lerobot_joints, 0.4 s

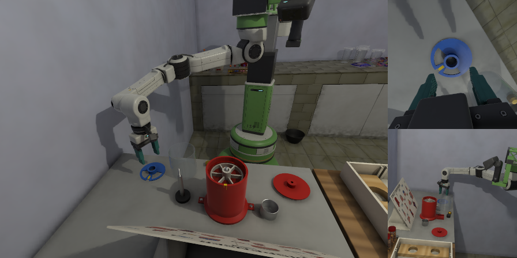R joints 50 85 -100 50 -87 80 -79, 918 -234 90, -1 0 -100, -98 20 1, 64. Torso joints 407. Base. Camera 1300 225 536, -73 -45 -51, -48 87 -7
{"j1.pos": 50.2, "j2.pos": 85.5, "j3.pos": -100.0, "j4.pos": 49.7, "j5.pos": -86.9, "j6.pos": 79.9, "j7.pos": -78.8, "grip.pos": 68, "t1.pos": 407.0, "forward.pos": 0.0, "left.pos": 0.0, "turn_left.pos": 0.0}

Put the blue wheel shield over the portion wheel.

{"j1.pos": 49.8, "j2.pos": 84.4, "j3.pos": -100.6, "j4.pos": 48.6, "j5.pos": -87.6, "j6.pos": 78.7, "j7.pos": -77.9, "grip.pos": 68, "t1.pos": 407.0, "forward.pos": 0.0, "left.pos": -0.1, "turn_left.pos": 0.0}
